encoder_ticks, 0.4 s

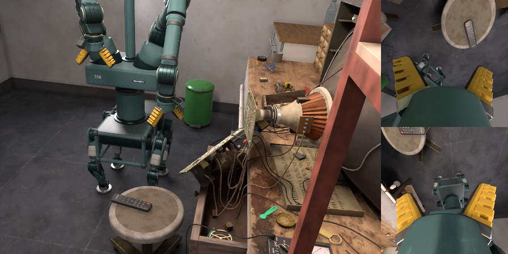R joints -32 34 -4 99 -18 58 39, 503 18 969, 0 0 -100, 0 -100 0, 87. L joints 7 42 -12 95 -17 39 43, 571 317 791, 1 -1 -100, 71 -70 1, 87. Torso joints 9. Camera 1694 544 1411, -87 -10 -48, -15 99 6
1688,2430,1998,3178,1842,2709,2491,87,2124,2526,1914,3131,1851,2492,2539,87,9

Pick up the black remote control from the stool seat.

1688,2430,1998,3178,1843,2709,2490,87,2083,2698,1876,3024,1915,2432,2716,87,9
